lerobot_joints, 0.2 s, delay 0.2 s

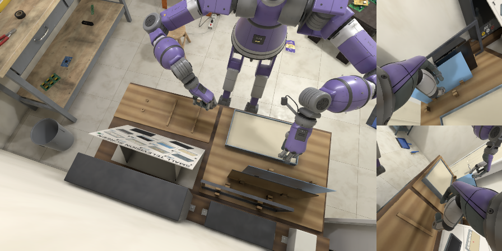R joints 50 63 -40 125 81 -59 -49, 402 -157 966, 31 1 -95, 2 100 1, 17, tips 17 25 107, 17 69 108, 6 43 74, -10 40 66. L joints 89 57 -70 117 44 -74 61, 535 195 1050, 13 0 -99, -99 0 -13, 16, tips 15 -32 124, 24 -64 125, 6 -62 125, -10 -40 65. Torso joints 482. Camera 836 -28 1853, -34 -18 -92, -31 95 -7
{"right_j1.pos": 49.8, "right_j2.pos": 63.0, "right_j3.pos": -40.0, "right_j4.pos": 124.7, "right_j5.pos": 80.9, "right_j6.pos": -58.6, "right_j7.pos": -48.8, "right_grip.pos": 17, "right_thumb_x.pos": 16.6, "right_thumb_y.pos": 24.6, "right_thumb_z.pos": 106.8, "right_index_x.pos": 17.1, "right_index_y.pos": 69.4, "right_index_z.pos": 107.9, "right_middle_x.pos": 5.8, "right_middle_y.pos": 43.4, "right_middle_z.pos": 74.0, "right_ring_x.pos": -9.7, "right_ring_y.pos": 39.9, "right_ring_z.pos": 65.6, "left_j1.pos": 89.5, "left_j2.pos": 56.7, "left_j3.pos": -70.0, "left_j4.pos": 117.5, "left_j5.pos": 43.7, "left_j6.pos": -74.5, "left_j7.pos": 61.2, "left_grip.pos": 16, "left_thumb_x.pos": 15.4, "left_thumb_y.pos": -32.1, "left_thumb_z.pos": 123.5, "left_index_x.pos": 23.5, "left_index_y.pos": -63.5, "left_index_z.pos": 125.1, "left_middle_x.pos": 5.9, "left_middle_y.pos": -62.2, "left_middle_z.pos": 124.8, "left_ring_x.pos": -10.0, "left_ring_y.pos": -40.3, "left_ring_z.pos": 65.1, "t1.pos": 481.7}

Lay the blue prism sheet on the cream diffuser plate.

{"right_j1.pos": 49.8, "right_j2.pos": 62.9, "right_j3.pos": -40.0, "right_j4.pos": 124.7, "right_j5.pos": 80.8, "right_j6.pos": -58.6, "right_j7.pos": -48.9, "right_grip.pos": 17, "right_thumb_x.pos": 16.6, "right_thumb_y.pos": 24.6, "right_thumb_z.pos": 106.8, "right_index_x.pos": 16.9, "right_index_y.pos": 69.3, "right_index_z.pos": 108.2, "right_middle_x.pos": 5.7, "right_middle_y.pos": 43.4, "right_middle_z.pos": 74.1, "right_ring_x.pos": -9.7, "right_ring_y.pos": 39.9, "right_ring_z.pos": 65.7, "left_j1.pos": 87.7, "left_j2.pos": 59.1, "left_j3.pos": -67.8, "left_j4.pos": 110.9, "left_j5.pos": 34.6, "left_j6.pos": -61.9, "left_j7.pos": 59.0, "left_grip.pos": 12, "left_thumb_x.pos": 15.0, "left_thumb_y.pos": -30.8, "left_thumb_z.pos": 123.9, "left_index_x.pos": 23.5, "left_index_y.pos": -63.0, "left_index_z.pos": 125.0, "left_middle_x.pos": 5.9, "left_middle_y.pos": -60.4, "left_middle_z.pos": 125.1, "left_ring_x.pos": -10.0, "left_ring_y.pos": -40.3, "left_ring_z.pos": 65.3, "t1.pos": 482.2}
